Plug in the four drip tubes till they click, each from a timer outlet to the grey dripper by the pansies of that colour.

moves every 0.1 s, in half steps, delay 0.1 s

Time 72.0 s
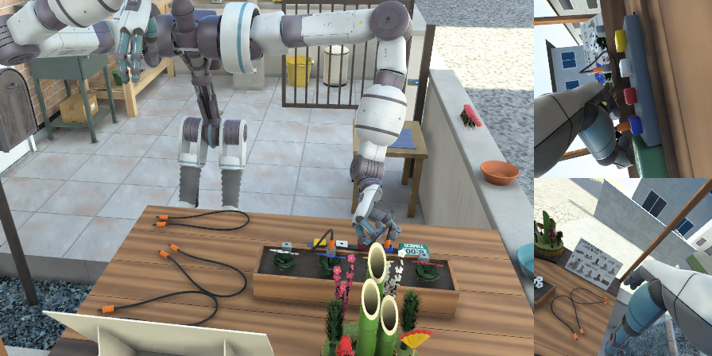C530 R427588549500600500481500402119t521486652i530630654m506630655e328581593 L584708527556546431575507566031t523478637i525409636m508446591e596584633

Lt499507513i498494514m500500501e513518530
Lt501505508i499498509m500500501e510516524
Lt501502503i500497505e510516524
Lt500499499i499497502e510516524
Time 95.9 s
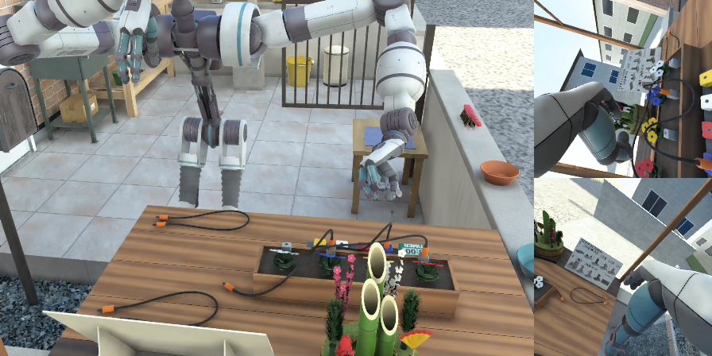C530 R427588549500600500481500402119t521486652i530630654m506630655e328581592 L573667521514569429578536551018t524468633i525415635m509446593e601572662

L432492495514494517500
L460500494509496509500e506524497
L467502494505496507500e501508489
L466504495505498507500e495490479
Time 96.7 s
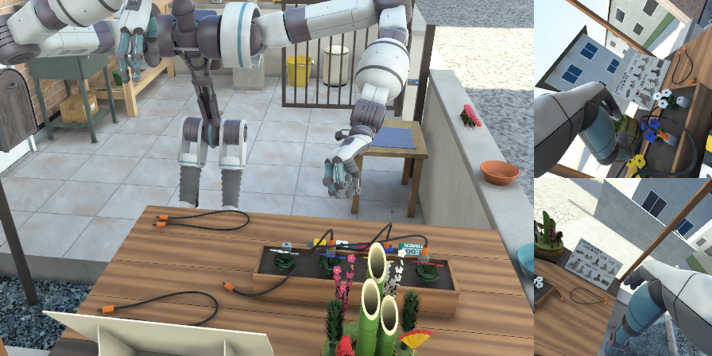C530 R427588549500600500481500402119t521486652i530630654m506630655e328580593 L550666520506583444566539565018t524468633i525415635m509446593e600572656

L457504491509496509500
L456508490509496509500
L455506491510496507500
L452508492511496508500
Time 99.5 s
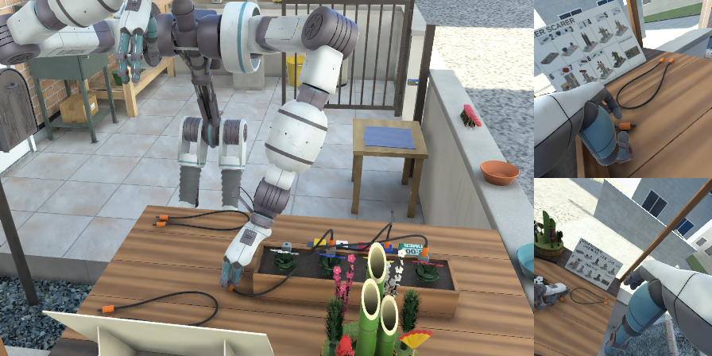C530 R427588549500600500481500402119t521486652i530630654m506630655e327580593 L476721508478597507536502593018t524468633i525415635m509446593e543576575

L499508493500496500500
L498508492500496500500
L498508492
L499508493500496500500
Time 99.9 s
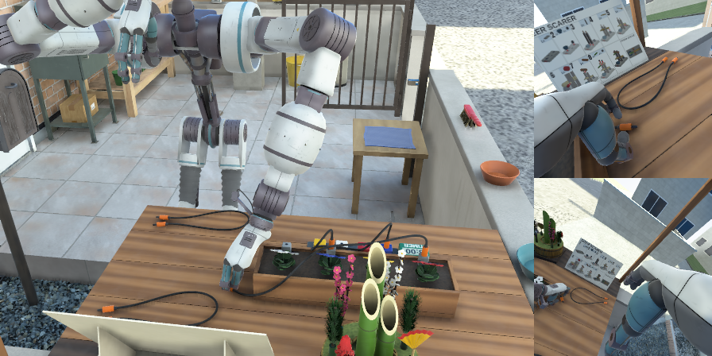C530 R427588549500600500481500402119t521486652i530630654m506630655e327580593 L476722506478597506534502594018t524468633i525415635m509446593e541577574

L498506495
L497506494498496499500
L498508492
L499508493501496498500
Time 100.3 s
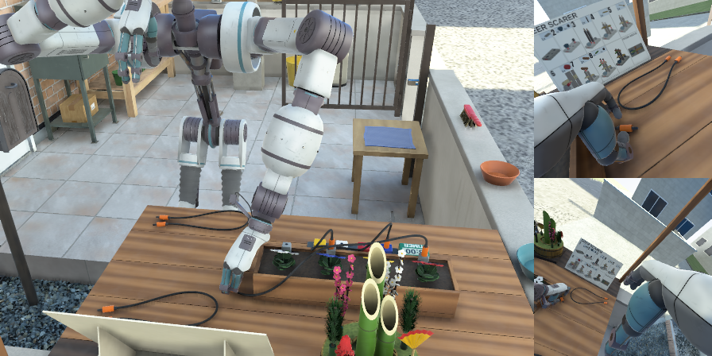C530 R427588549500600500481500402119t521486652i530630654m506630655e327580593 L476724505478597505531502595018t524468633i525415635m509446593e539577573

L501508494
L500508496
L499510497
L500510500
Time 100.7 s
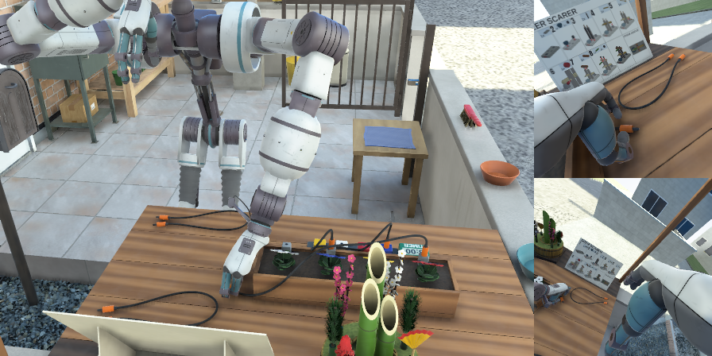C530 R427588549500600500481500402119t521486652i530630654m506630655e327580593 L476726503479598506530501595018t524468633i525415635m509446593e537578571

L500510500
L500510500
L500512500
L500512500
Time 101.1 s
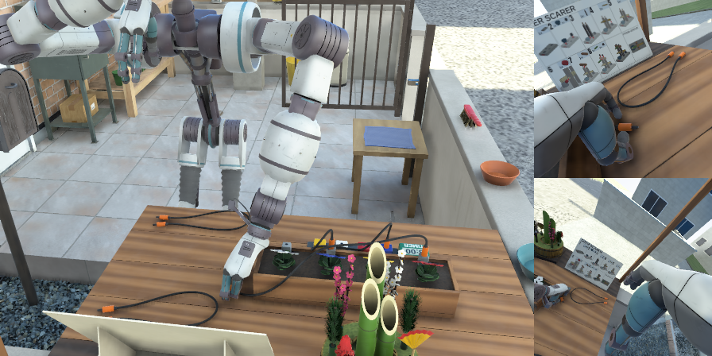C530 R427588549500600500481500402119t521486652i530630654m506630655e327580593 L476728503479598505530501595018t524468633i525415635m509446593e536580571

L500510500
L500500500
hold
hold
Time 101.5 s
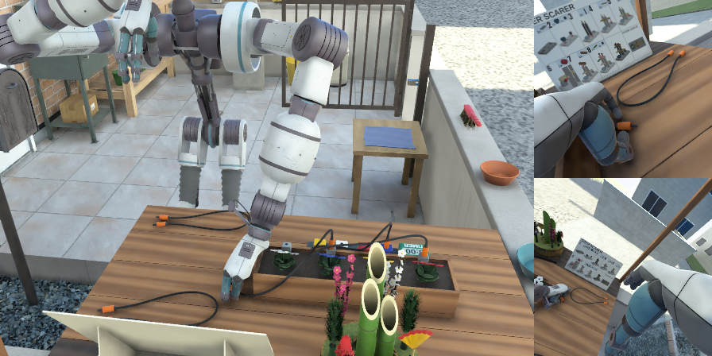C530 R427588549500600500481500402119t521486652i530630654m506630655e327580593 L476729504479598505530501595018t524468633i525415635m509446593e536581570

hold
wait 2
L500504500i500501500
L500506500t500497500i501504500
Lt500496500i501505500
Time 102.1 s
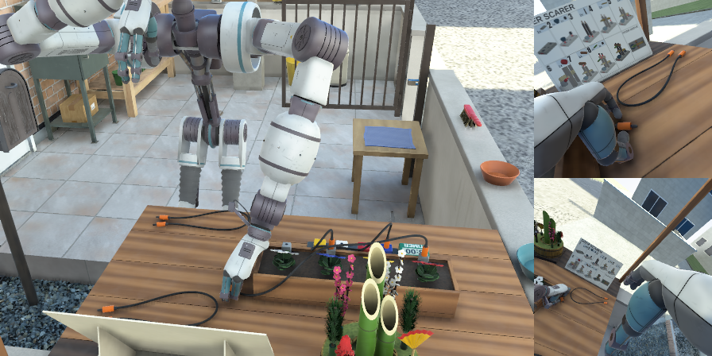C530 R427588549500600500481500402119t521486652i530630654m506630655e327580593 L476729503479598505530501595017t524468633i525415635m509446593e536581570

Li501505500
Li500505501
Lt499498501i500504501
Lt499497501i500505500
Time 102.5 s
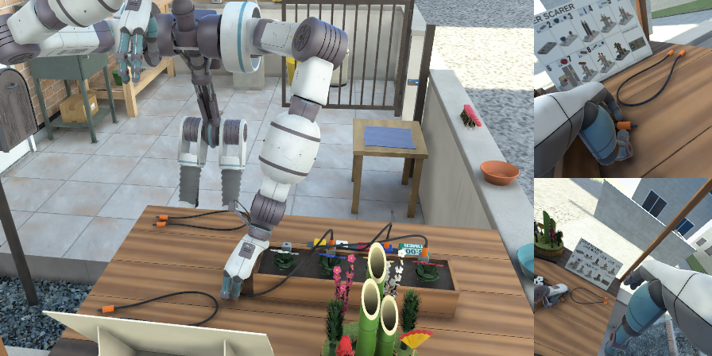C530 R427588549500600500481500402119t521486652i530630654m506630655e327580593 L476729503479598505530501595010t525465633i526422635m509446593e536581570

Li501505500
Lt500497500i501505500
Lt500497500i501505500
Lt500496501i499500500
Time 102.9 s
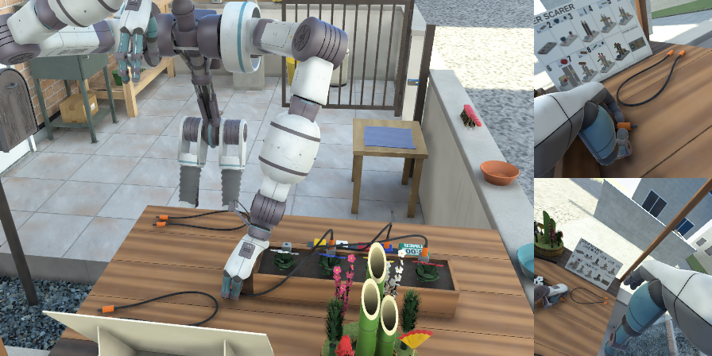C530 R427588549500600500481500402119t521486652i530630654m506630655e327580593 L476729504479598505530501595005t524462633i527428635m509446593e536581570

Lt500497499i500503498m500500499
Lt500493497i501507496m500500496
Lt501490496i503512494
Lm500500496
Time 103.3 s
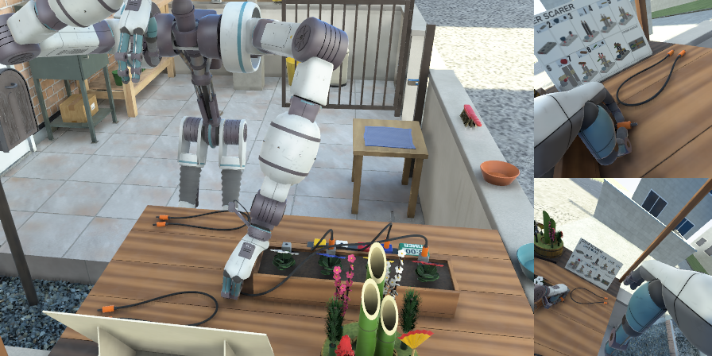C530 R427588549500600500481500402119t521486652i530630654m506630655e327580593 L476729504479598505530501595002t525460632i527429635m509446590e536582570

Lt501489496i502511495m500500496
L500500500t501488496m500500496
Lm500500496
Li501511495m500500496
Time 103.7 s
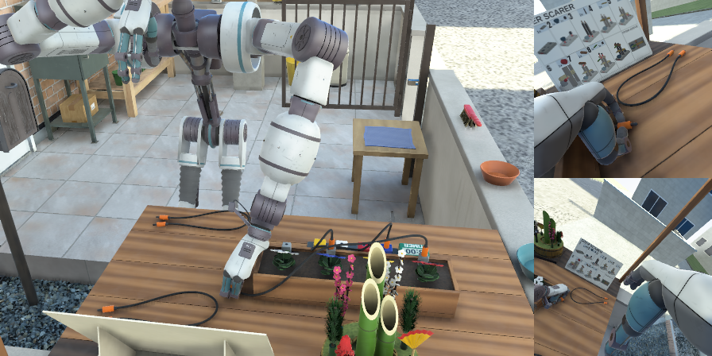C530 R427588549500600500481500402119t521486652i530630654m506630655e327580593 L476729504479598505530501595001t525459632i529430635m509446585e536581570

hold
L500500500m500500497
hold
Li501511494m500499498
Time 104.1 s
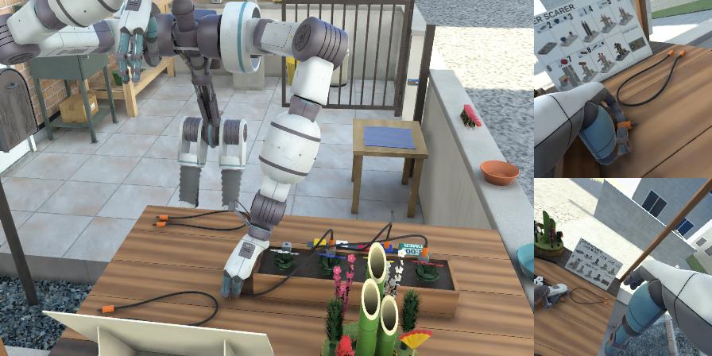C530 R427588549500600500481500402119t521486652i530630654m506630655e327580593 L476729504479598505530501595001t525459633i529430635m509446581e536581570

hold
Lt501489495m500499499
Lt501495498i501505497
Lt500501500i501500500m500501501
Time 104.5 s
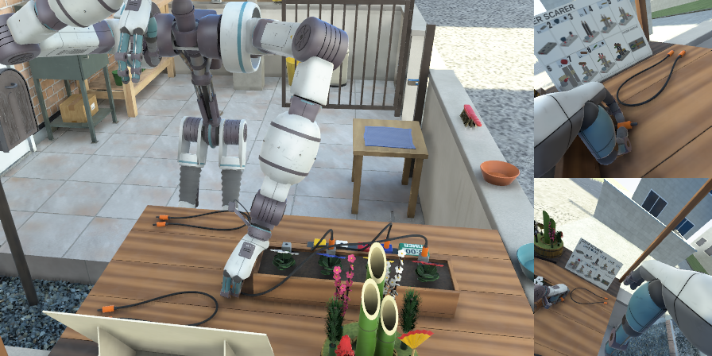C530 R427588549500600500481500402119t521486652i530630654m506630655e327580593 L476729504479598505530501595002t525459633i528430635m509445579e536581570

Lm500501501
Lt500501500i500499500
hold
Lt500502500i499499500
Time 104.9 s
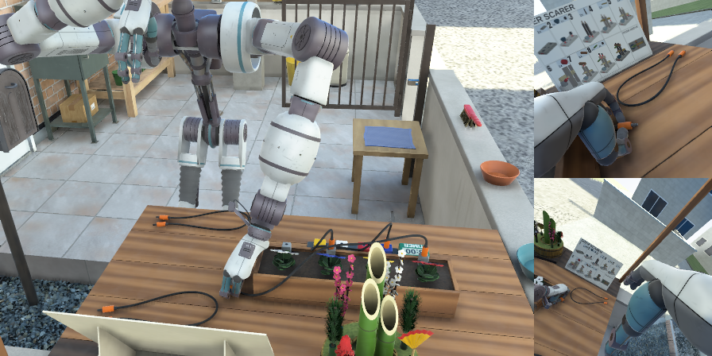C530 R427588549500600500481500402119t521486652i530630654m506630655e327580593 L476729504479598505530501595004t525461633i529429636m509446580e536581570

Lt500506500i499494499m500500501
Lt500508501i498489499m500501507
Lt499505501i498492500m500500507
Lt499503501i499497500m500500508
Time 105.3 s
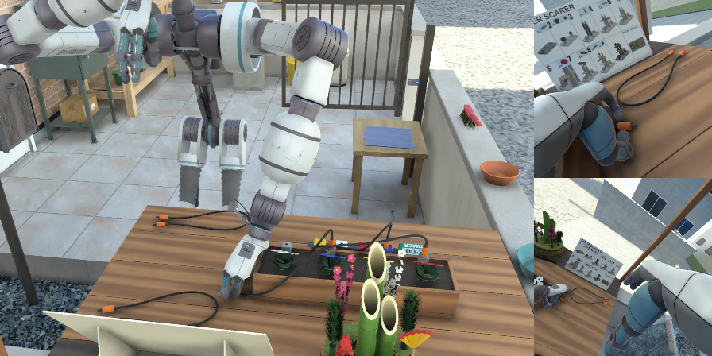C530 R427588549500600500481500402119t521486652i530630654m506630655e327580593 L476729504479598505530501595014t525467633i527420635m509446584e536581570

Lm500499506
Lm500500505
L500502500497504496500
L500502500493508487500m500500501e465482488
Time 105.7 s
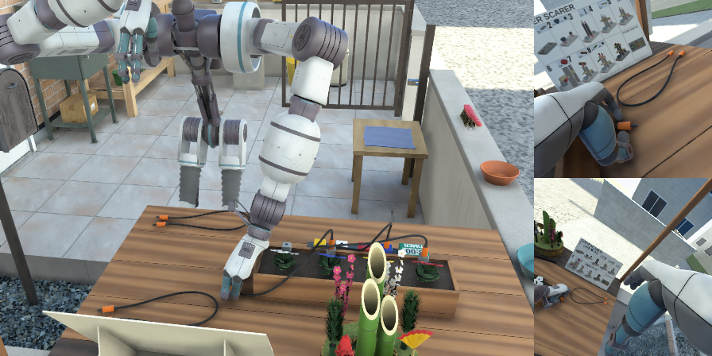C530 R427588549500600500481500402119t521486652i530630654m506630655e327580593 L476729504479598505530501595015t524468633i526419635m509446592e536581570

L498500499491514484500t499500500e465482488
L496500498492518485500t499500501
L498502499497522489500t500498500e506506501
L499500497497524494500
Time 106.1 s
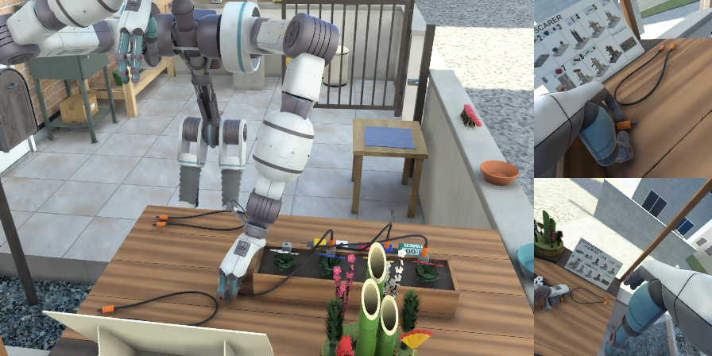C530 R426588549500600500481500402119t521486652i530630654m506630655e327580593 L476729503490599502541503591015t524468633i526419635m509446593e530578569

L501502498496524498500
L499500497498520499500t500499500
L500500500500514500500
hold
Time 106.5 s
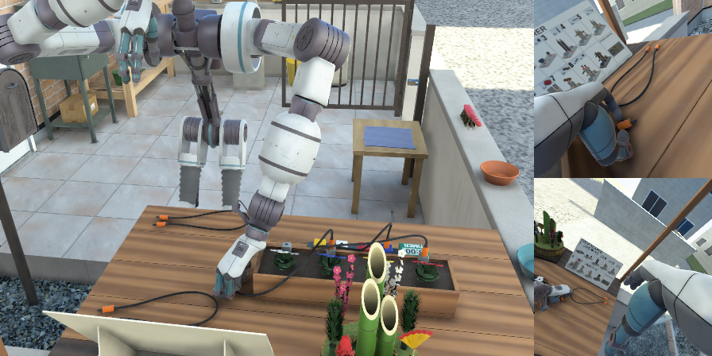C530 R427588549500600500481500402119t521486652i530630654m506630655e327580593 L476729503492600501555503584013t524466633i526419635m509446593e537582571

hold
L498500499500500500500
hold
Lt500501500i500499500
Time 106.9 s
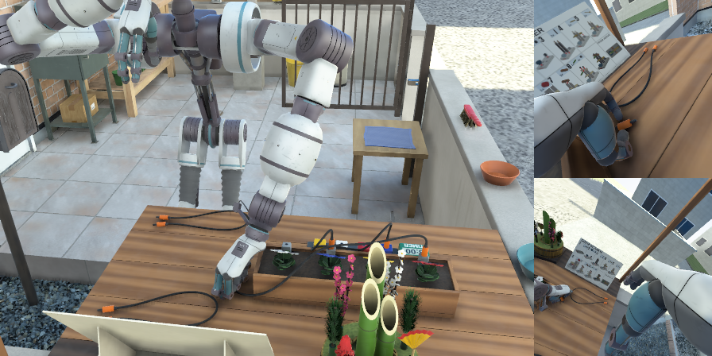C530 R427588549500600500481500402119t521486652i530630654m506630655e327580593 L475729503492600501556503583013t524465633i526419635m509446593e539583572

Lt500503500i499496500
L502500501500504500500
L502502501
L500506500
L500508500
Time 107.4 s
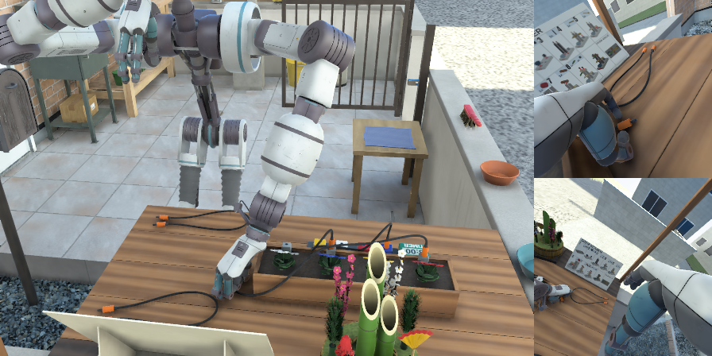C530 R427588549500600500481500402119t521486652i530630654m506630655e327580593 L476729503492600502558503582017t524468633i525415635m509446593e541584572

L500500500
Lt500500501
hold
hold
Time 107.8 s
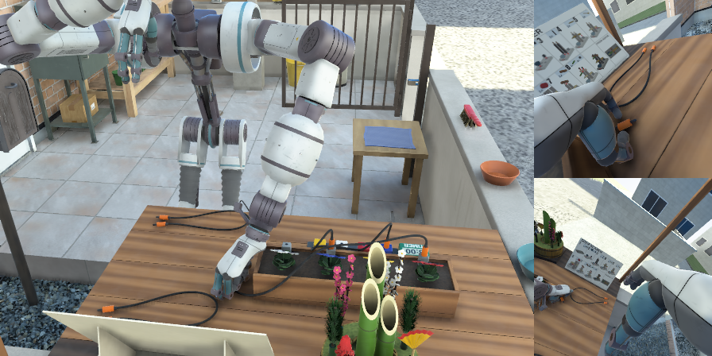C530 R427588549500600500481500402119t521486652i530630654m506630655e327580593 L476729503492600502558503582017t524468633i525415635m509446593e541584572

hold
hold
L500504500t500499500i500502500
L500506500t500495500i501505500
L500506500
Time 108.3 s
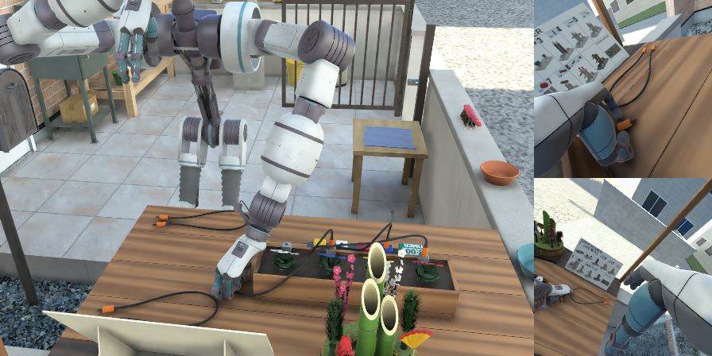C530 R427588549500600500481500402119t521486652i530630654m506630655e327580593 L476729503492600502558503582017t524468633i525416635m509446593e541584572

Li501505500
Li500505500
hold
Lt500498500i501504500
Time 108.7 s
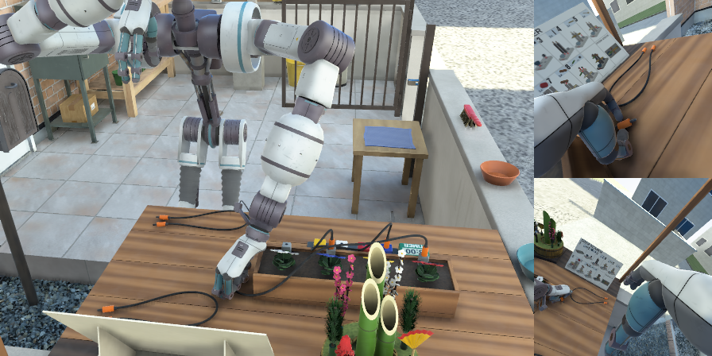C530 R427588549500600500481500402119t521486652i530630654m506630655e327580593 L476729503492600502558503582009t524464633i526422635m509446593e540584572

Lt500497501i501504501
Li501504501
Lt500497501i500504501
Lt500496500i500505500
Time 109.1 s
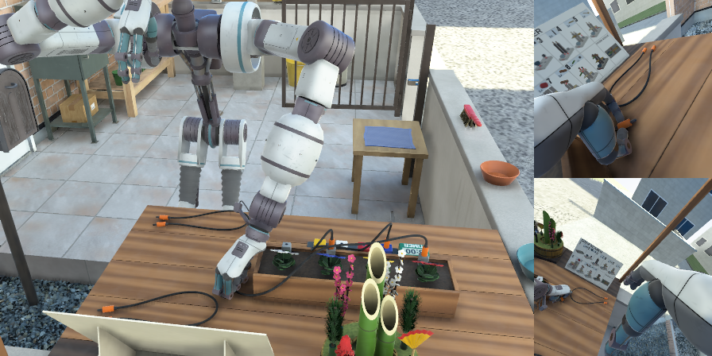C530 R427588549500600500481500402119t521486652i530630654m506630655e327580593 L476729503492600502558503582004t524461633i527427635m509446593e540584572

Lt500499499i500502499
Lt501494497i501506496m500500497
Lt501490495i502510494m500501496
Lt501489495m500500496
